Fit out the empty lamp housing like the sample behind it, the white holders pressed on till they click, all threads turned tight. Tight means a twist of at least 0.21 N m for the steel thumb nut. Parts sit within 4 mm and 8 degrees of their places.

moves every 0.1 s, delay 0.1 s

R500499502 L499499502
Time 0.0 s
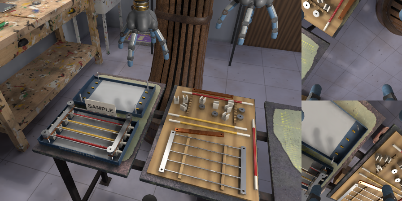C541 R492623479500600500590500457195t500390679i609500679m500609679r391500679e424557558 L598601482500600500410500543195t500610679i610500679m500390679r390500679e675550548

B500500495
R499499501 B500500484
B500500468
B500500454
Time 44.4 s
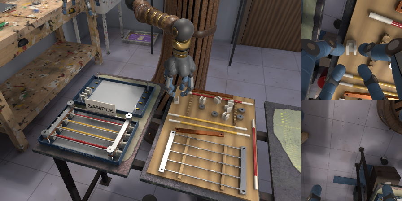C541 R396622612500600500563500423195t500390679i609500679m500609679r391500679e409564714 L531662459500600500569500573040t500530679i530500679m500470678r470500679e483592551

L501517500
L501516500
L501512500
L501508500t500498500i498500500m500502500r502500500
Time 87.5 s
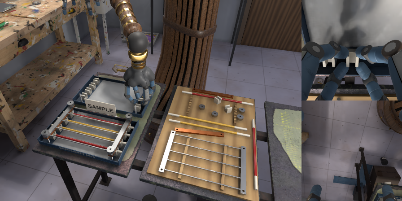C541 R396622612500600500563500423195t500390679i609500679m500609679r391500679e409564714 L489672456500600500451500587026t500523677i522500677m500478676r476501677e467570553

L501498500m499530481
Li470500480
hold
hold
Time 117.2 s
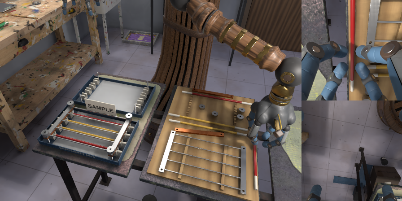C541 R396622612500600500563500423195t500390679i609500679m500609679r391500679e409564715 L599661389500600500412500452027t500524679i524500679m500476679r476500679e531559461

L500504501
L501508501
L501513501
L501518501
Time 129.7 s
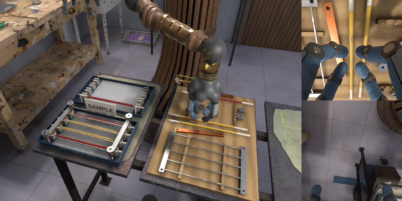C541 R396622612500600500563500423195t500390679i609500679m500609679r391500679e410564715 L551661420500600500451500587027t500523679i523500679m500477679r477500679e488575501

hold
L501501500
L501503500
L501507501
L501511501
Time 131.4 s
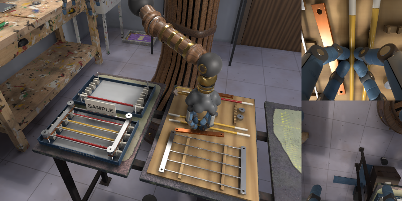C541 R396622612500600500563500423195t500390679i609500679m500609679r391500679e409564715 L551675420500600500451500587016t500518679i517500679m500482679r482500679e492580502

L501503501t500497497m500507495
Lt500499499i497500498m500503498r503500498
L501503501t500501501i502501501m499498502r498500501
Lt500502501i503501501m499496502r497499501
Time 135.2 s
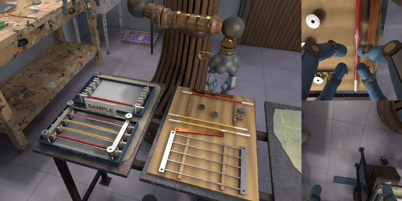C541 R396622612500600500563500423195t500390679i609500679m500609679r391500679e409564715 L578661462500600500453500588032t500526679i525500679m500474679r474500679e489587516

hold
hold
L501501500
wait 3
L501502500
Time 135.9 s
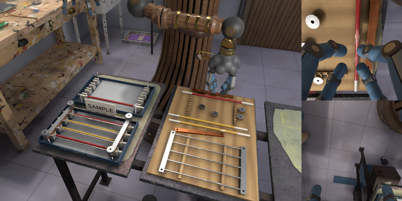C541 R396622612500600500563500423195t500390679i609500679m500609679r391500679e409564715 L578661462500600500453500588032t500526679i525500679m500474679r474500679e489587516

L501504500
L501508500
L501511500
L502515500
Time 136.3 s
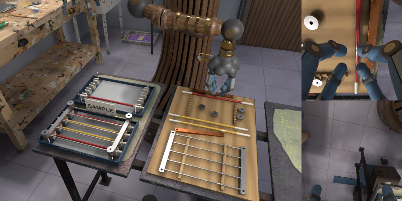C541 R396622612500600500563500423195t500390679i609500679m500609679r391500679e409564715 L578663462500600500453500588032t500526679i525500679m500474679r474500679e490587516

L501518500500499501500
L501516500
L501512500500500500500
L501509500
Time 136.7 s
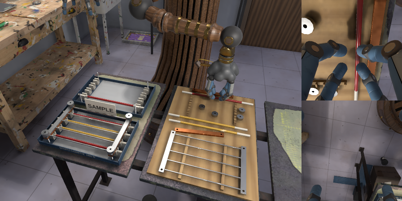C541 R396622612500600500563500423195t500390679i609500679m500609679r391500679e409564715 L578670462500600500452500588032t500526679i525500679m500474679r474500679e491589517

L501506500
L502504500
L501504500
hold
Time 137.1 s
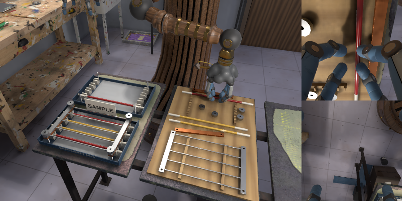C541 R396622612500600500563500423195t500390679i609500679m500609679r391500679e409564715 L578672462500600500453500588032t500526679i525500679m500474679r476500678e492590518

hold
L500502498r497502502
L500502497r496502502
L500502496r495502502
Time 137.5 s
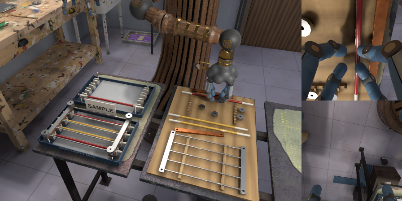C541 R396622612500600500563500423195t500390679i609500679m500609679r391500679e409564714 L578673462500600500453500588032t500526679i525500679m500474679r477499678e492590518

L499502496t500499499r495502502
L499502496r495502502
L499502496r494502502
L499502496
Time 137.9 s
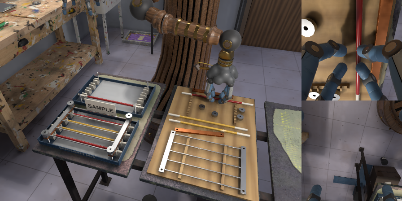C541 R396622612500600500563500423195t500390679i609500679m500609679r391500679e409564714 L577673460500600500453500588032t500526679i525500679m500474679r476500678e492590517

L500502496r495501502
L500502496
L500502496
L500503496
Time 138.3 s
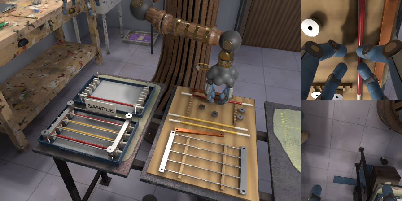C541 R396622612500600500563500423195t500390679i609500679m500609679r391500679e409564714 L577672459500600500453500588031t500525678i525500679m500474679r474501678e492589516

L500503497
L500503498t500501501r496499503
hold
L501501499r497499503
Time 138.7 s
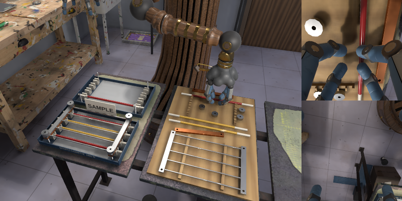C541 R396622612500600500563500423195t500390679i609500679m500609679r391500679e409564715 L576672458500600500453500588031t500525678i525500679m500474679r474501679e492589516

L501500500
L501497500r497498502
L501494500
L501492502r500499500
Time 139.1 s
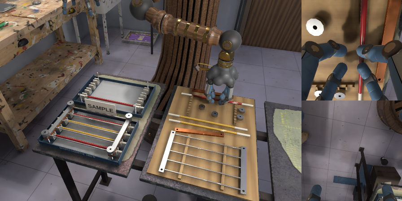C541 R396622612500600500563500423195t500390679i609500679m500609679r391500679e409564714 L576671457500600500453500588032t500526679i525500679m500474679r472500681e492589516

L503490506r502500498e496495499
L504484510
L504479512
L504481510
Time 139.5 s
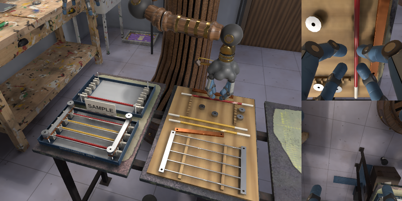C541 R396622612500600500563500423195t500390679i609500679m500609679r391500679e409564715 L577665460500600500453500588032t500526679i525500679m500474679r474500679e490588516

L504488506r501500500
L503495503
hold
hold
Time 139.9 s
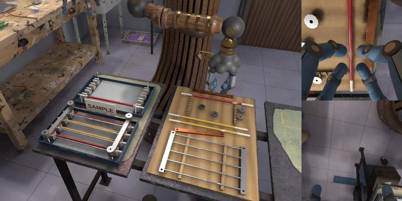C541 R396622612500600500563500423195t500390679i609500679m500609679r391500679e409564715 L578661463500600500453500588032t500526679i525500679m500474679r474500679e489587516

L501503499
L501505499500499500500
L501510499
L501514499500499500500
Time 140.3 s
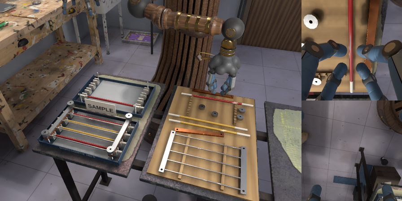C541 R396622612500600500563500423195t500390679i609500679m500609679r391500679e409564715 L578662463500600500452500588032t500526679i525500679m500474679r475500679e490587516

L501519500500499500500
L501522500
L501520500
L501516500
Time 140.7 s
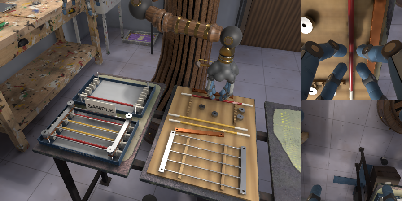C541 R396622612500600500563500423195t500390679i609500679m500609679r391500679e409564715 L578671463500600500451500587032t500526679i525500679m500474679r475500679e491589517

L501511500
L501507500t500497500i496500500m500504500r503500500
L501504500t500491500i494500500m500509500r509500500
L502504500t500494500m500506500r506500500
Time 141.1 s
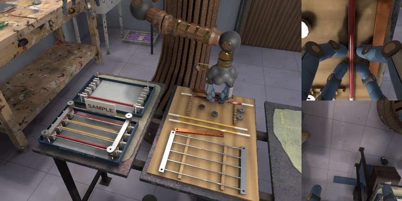C541 R396622612500600500563500423195t500390679i609500679m500609679r391500679e409564715 L578675462500600500451500587028t500524679i524500679m500476679r476500679e492590518

Lt500494500i494500500m500506500r506500500
Lt500496500i494500500m500505500r505500500
Lt500489495i485500492m500515492r515500492
L501505501t500495496i492499495m500509495r508500495
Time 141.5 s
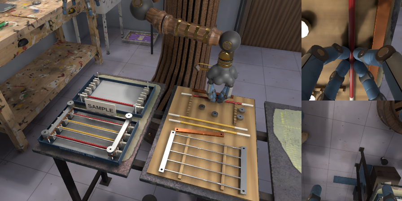C541 R396622612500600500563500423195t500390679i609500679m500609679r391500679e409564714 L578675462500600500451500587014t500517679i517500680m500483680r483500679e492590518

Lt500498498i497500497m500504497r504500497
Lt500501501i501501501m499499501r498499502
L501504500t500502502i503502503m499497502r496499503
Lt500503502i503502502m499497502r496499502
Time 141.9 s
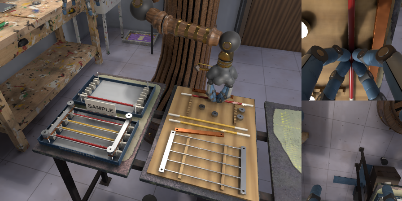C541 R396622612500600500563500423195t500390679i609500679m500609679r391500679e409564714 L578675462500600500451500587011t500515678i516499678m501484678r486501678e492590518

L502503500t500504501i504502501m499496501r495499501
L502500500t500505501i505502501m499495501r495499501e498497497
L501495501t500508501i508501501m498492501r492499501
L501486501t500511500i511501500m499490500r490499500
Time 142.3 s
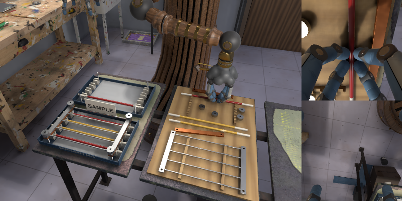C541 R396622612500600500563500423195t500390679i609500679m500609679r391500679e409564714 L578675462500600500451500587019t500519679i519500679m501481679r481500679e492590517

L501477500t500506500i506500500m500494500r494500500
L501475500t500502500
L501476500
L501482500i499500500
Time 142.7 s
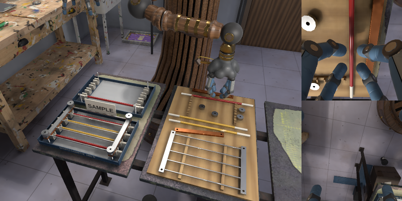C541 R396622612500600500563500423195t500390679i609500679m500609679r391500679e409564715 L578665463500600500451500587033t500526679i527500679m500474679r474500679e490588517

L501489499
L502496500
hold
hold
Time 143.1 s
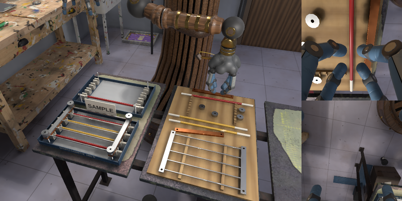C541 R396622612500600500563500423195t500390679i609500679m500609679r391500679e409564715 L578661462500600500451500587033t500526679i526500679m500474679r474500679e489587516

L501500500
hold
L501502500
L501506500
L501510500
L501514499
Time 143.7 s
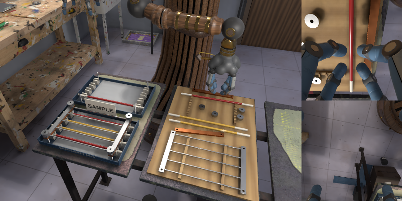C541 R396622612500600500563500423195t500390679i609500679m500609679r391500679e409564715 L578662462500600500451500587033t500526679i526500679m500474679r474500679e490587516

L501518499
L501521500
L501520500
L501516500e501501500
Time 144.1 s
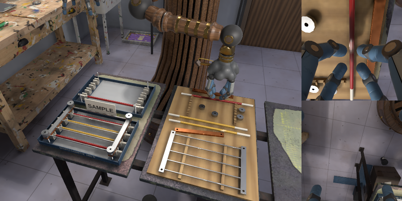C541 R396622612500600500563500423195t500390679i609500679m500609679r391500679e409564715 L578670462500600500451500587033t500526679i526500679m500474679r474500679e491589517

L501511500
L501507500t500497500i497500500m500503500r503500500
L501504501t500491500i492500500m500509500r509500500
L502503501t500494498i493500497m500507497r507500497
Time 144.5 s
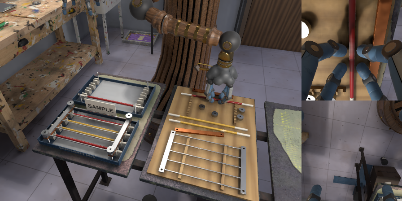C541 R396622612500600500563500423195t500390679i609500679m500609679r391500679e409564715 L578675462500600500451500587031t500525679i525500679m500474679r475500679e492590517

L502504500t500484491i477500487m500523487r523500487
Lt500475484i464500475m500535475r535500475
Lt500477486i468500478m500531479r532500478
Lt500481488i470502479m497529479r529497480
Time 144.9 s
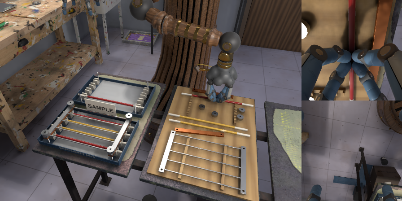C541 R396622612500600500563500423195t500390679i609500679m500609679r391500679e409564714 L578676462500600500451500587006t500513674i513498674m502487674r488502674e492590517

L501500500i469503477m497531477r529497478
L501498500t500481486i468504475m497532475r530496476
L501496500
L501495500
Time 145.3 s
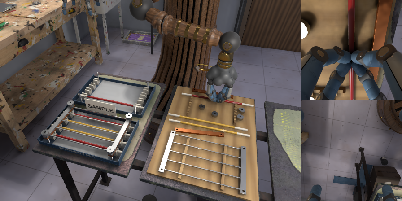C541 R396622612500600500563500423195t500390679i609500679m500609679r391500679e409564715 L578675462500600500451500587005t500512674i512498675m502488675r489502675e492590517

L501494500
L501492500t500481487i468505475m496532475r530495476
L501489500
L501482500
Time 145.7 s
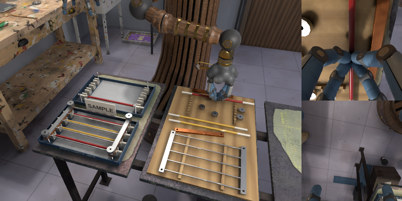C541 R396622612500600500563500423195t500390679i609500679m500609679r391500679e409564715 L578672462500600500451500587004t500512674i512498675m502488675r489502675e491589517

L500474500r530493476
L496471501
L490473503
L480479504i468506474m495532475
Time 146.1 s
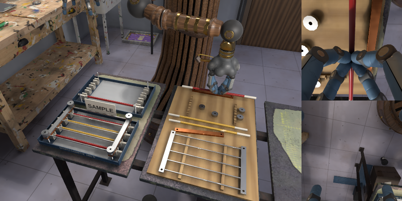C541 R396622612500600500563500423195t500390679i609500679m500609679r391500679e409564715 L577662463500600500451500587004t500512674i512498675m502488675r489502675e489587517

L470487507
L459494509t501482488i468507474r530492476e472479527
L451498511e469476534
L447500511e471475538
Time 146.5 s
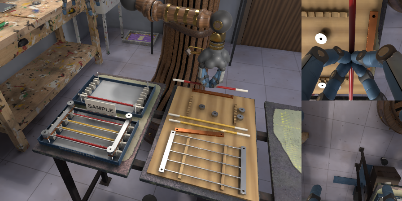C541 R396622612500600500563500423195t500390679i609500679m500609679r391500679e409564714 L564656465500600500451500587004t500512674i512498675m502488675r489502675e479580525

L447500512e475476540
L448500512t501482488m494532475r530490476e478475539
L449500511e480475538
L448500511500501501500e483475537
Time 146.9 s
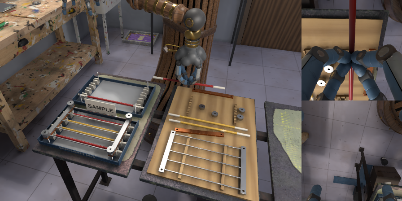C541 R396622612500600500563500423195t500390679i609500679m500609679r391500679e409564714 L540656470500600500451500587004t500512675i512498675m502488675r489502675e467569542

L447500511t501482488i468508474m494532474
L447500511
L448500512t501482488i468509474m493532474r530489476
L448499512
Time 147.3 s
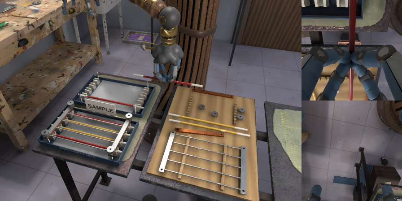C541 R396622612500600500563500423195t500390679i609500679m500609679r391500679e409564714 L516656475500600500452500588004t500512675i512498675m502488675r489502675e461559558

L448499511
L448500511
L448500511t501483488i468510473r530488475
L448501511500501501500e497482518
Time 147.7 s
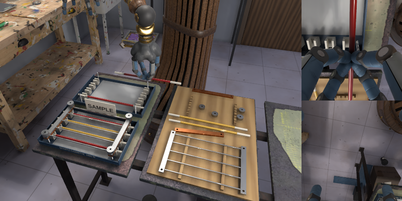C541 R396622612500600500563500423195t500390679i609500679m500609679r391500679e409564714 L493656480500600500452500588004t500512675i512498675m502488675r489502675e459550571

L449502511
L456503510
L465503508t501483488m492532474r530487475
L477503505t501483489i467511473
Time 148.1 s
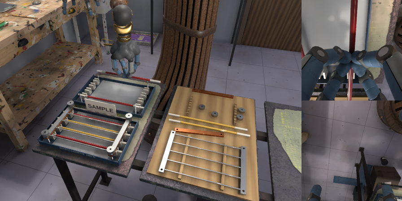C541 R396622612500600500563500423195t500390679i609500679m500609679r391500679e409564714 L471657484500600500453500588004t500512674i512498675m502488675r489501675e458544578

L486503503500500500500
hold
L500500500
hold
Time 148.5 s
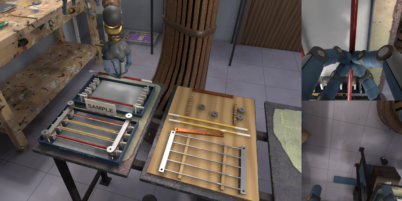C541 R396622612500600500563500423195t500390679i609500679m500609679r391500679e409564714 L463658486500600500453500588004t500512675i512498675m502488675r489501675e458544580

Lt501483489i467512472m491532474r530486475
Lt501483489
Lt501483489m490532474
Lt501483489r530485475
L502499500t501484489
Lt502484489i467513472m490533473
Lt502484489
Lt502484489
Lt502484489m489533473r530484475
L502500500501500501500t502484489i467513471
L501500500501498502500t502484489
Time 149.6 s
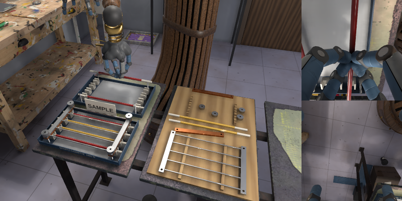C541 R396622612500600500563500423195t500390679i609500679m500609679r391500679e409564714 L463658486500600500453500588004t500512675i512499675m502488675r489501675e458544580

L501501500501496502500t502484490
L501503501501496503500t502484490
L501507501t502484490i467514471
L501511500500499501500t502484490r530483475
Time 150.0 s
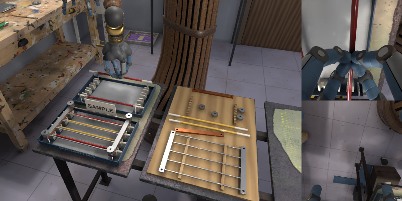C541 R396622612500600500563500423195t500390679i609500679m500609679r391500679e409564714 L463659486497600501449497586004t500512675i512499675m502488675r489501675e458543579

L501514500t502484490m488533473
L501515500t502484490
L501513500t502484489
L502509500t502484489m488533472e500503496
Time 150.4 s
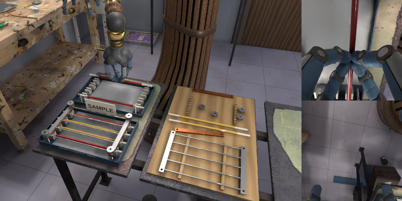C541 R396622612500600500563500423195t500390679i609500679m500609679r391500679e409564714 L463665486496600501448497585004t500512675i512499675m502488675r489501675e459547578

L502506500t502484489i466515470r530482474
L501504500t502485489
L501505500t502485489
L501506500t502485490m487533472
